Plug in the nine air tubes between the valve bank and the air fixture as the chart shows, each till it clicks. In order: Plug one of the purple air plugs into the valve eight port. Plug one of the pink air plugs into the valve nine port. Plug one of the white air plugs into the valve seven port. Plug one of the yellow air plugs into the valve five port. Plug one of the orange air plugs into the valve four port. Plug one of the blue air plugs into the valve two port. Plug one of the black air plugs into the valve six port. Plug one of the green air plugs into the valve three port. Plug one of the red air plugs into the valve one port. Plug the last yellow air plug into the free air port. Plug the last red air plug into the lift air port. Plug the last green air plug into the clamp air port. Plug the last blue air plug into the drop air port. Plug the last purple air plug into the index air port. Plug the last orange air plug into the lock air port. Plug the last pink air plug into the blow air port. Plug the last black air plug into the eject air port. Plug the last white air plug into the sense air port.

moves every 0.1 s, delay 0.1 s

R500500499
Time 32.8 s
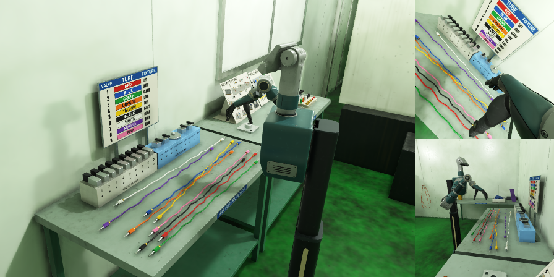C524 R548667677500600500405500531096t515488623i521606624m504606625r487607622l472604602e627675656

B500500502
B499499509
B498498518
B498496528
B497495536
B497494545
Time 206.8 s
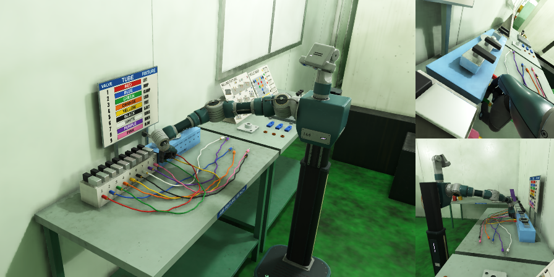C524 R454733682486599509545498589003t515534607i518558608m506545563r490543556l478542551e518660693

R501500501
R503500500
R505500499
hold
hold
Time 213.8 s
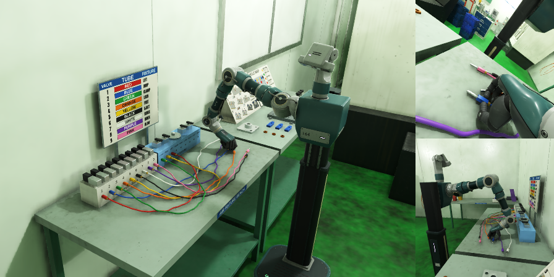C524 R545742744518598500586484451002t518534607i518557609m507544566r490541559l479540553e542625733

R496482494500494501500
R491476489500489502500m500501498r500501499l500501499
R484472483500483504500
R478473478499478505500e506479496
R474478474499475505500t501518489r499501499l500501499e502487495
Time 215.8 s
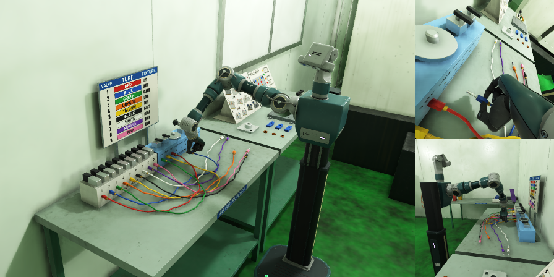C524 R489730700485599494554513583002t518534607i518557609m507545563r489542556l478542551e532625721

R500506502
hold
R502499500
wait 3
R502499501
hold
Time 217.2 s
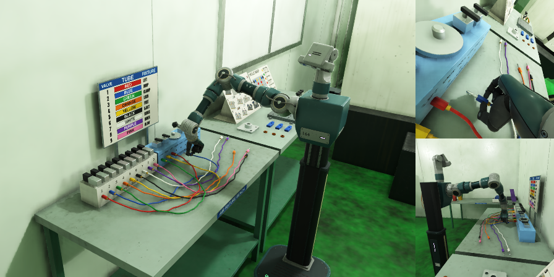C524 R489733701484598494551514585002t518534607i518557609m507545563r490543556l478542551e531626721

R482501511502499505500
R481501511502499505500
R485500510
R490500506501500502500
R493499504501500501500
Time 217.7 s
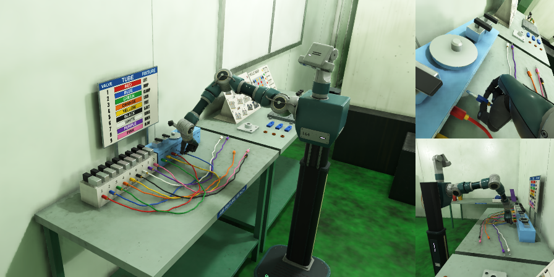C524 R480734707478597496549514586002t518534607i518557609m507545563r490543556l478542551e530628720

R495499503
R498499502
hold
R501499500
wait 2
R497499502
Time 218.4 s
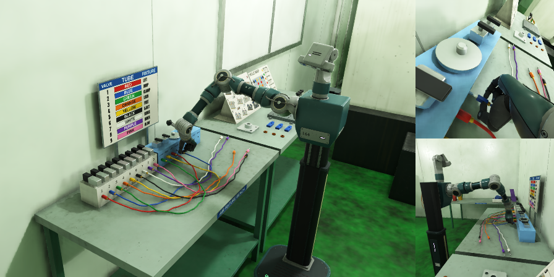C524 R477734708477597497549514586002t518534607i518557609m507545563r490543556l478542551e530629719

R493499505
R491499506
R489499506
R489500506
R488499507
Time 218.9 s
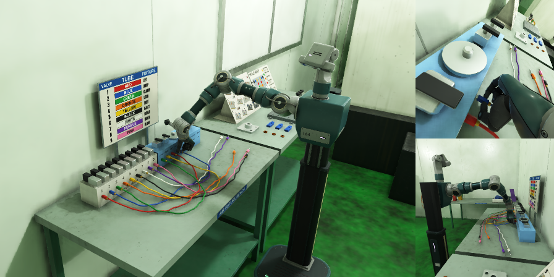C524 R474733710478597497549514586002t517534606i518557609m507545563r490543556l478542551e529630719

R488499507
R490500505
R493499504
hold
R497500501
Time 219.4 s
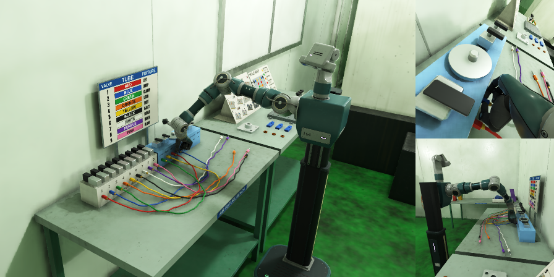C524 R472733712478597497549514586002t515534606i518557609m507545563r490543556l478542551e529631718

R500500500t505516491i504482486
R502500498
R503500498
R503499498
hold
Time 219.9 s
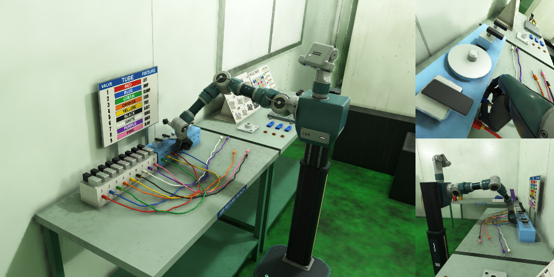C524 R472734712477597497549514586002t516534606i519557608m507545563r490543556l478542551e529631719

hold
Rt502509496i501489494
Rt500501500i500499500
Rt500499500i501501500
R503499498t500498500i501502500
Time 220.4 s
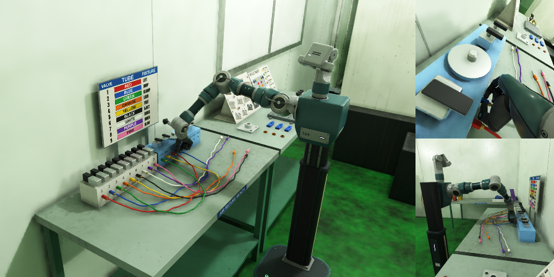C524 R472733712477597497549514586003t517533607i518558609m507545563r490543556l478542551e529630719

R506494496t500497500i500502499
R511487494500501500500t500497500i500503500
R520479490499506500500t500494500i499508499m500499504r500499502l500499501
R528476490499512500500t500497500i499506500m500500506r500498506l501498505
R535480504498517500500m500500506r500499504l500499503e513481511
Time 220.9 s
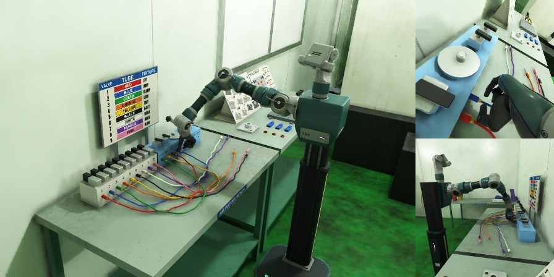C524 R478727708477597498553514583012t517528607i518565608m507544565r490542557l478541551e531626720

R538488522498521499500m500500506r501497504l501498505
R539496537498522499500t501501500m500499505r500498504l501499504
R537501544498521499500
R535502547498521499500r500500502
R534502547498521500500m499500501r500500502l500500502
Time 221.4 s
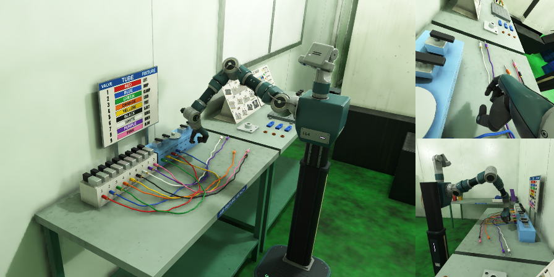C524 R497723723478597504580516558012t517528607i518566608m507543573r490539564l479539558e540614726

R535502546498520500500r500501502e517491512
R535502546498520499500m500500501e517495513
R535503546498520499500e516498513
R535503546498520499500
R535502545498520499500
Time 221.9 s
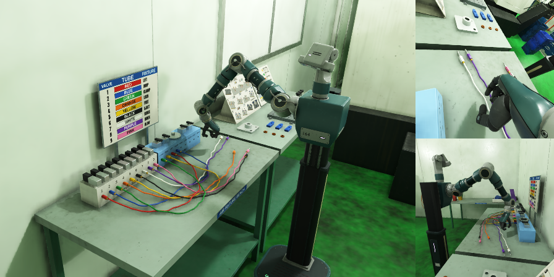C524 R516725747481598508595517525012t518528607i518566608m506543574r490540566l478539560e550608732

R534502545498520500500
R534504545498520500500
R534506544498520499500
R530511538499518499500e512521517
R525514531499515499500
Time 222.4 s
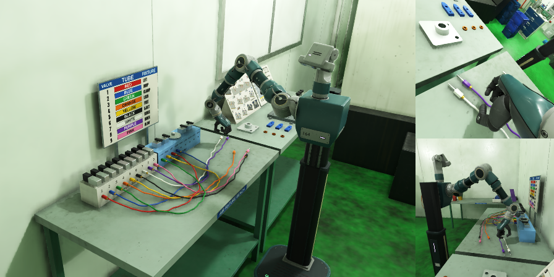C524 R534727771485598511598516488012t518528607i518566608m506543574r490540566l478539560e558610739

R518514522499511499500
R512510514500508500500
R506505505500504500500
hold
R501499499
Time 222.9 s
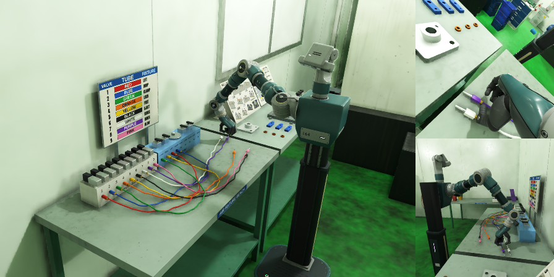C524 R541732780487598512595516473012t518528607i518566608m506543574r490540566l478539560e562618744

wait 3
R500499498
hold
R500499498
R500499498
hold
hold
R503505499501500500500
R505511500
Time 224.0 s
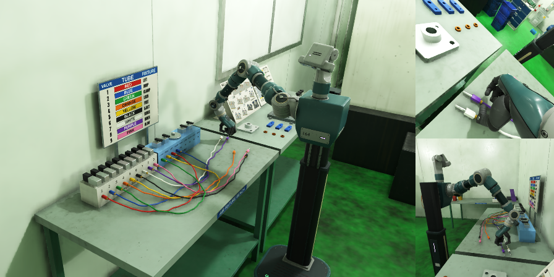C524 R540732780487598512595516473012t518528607i518566608m506543574r490540566l478539560e562618744

R505517500
R504519500500499500500
R503516499
R502511499
R501506498501500500500
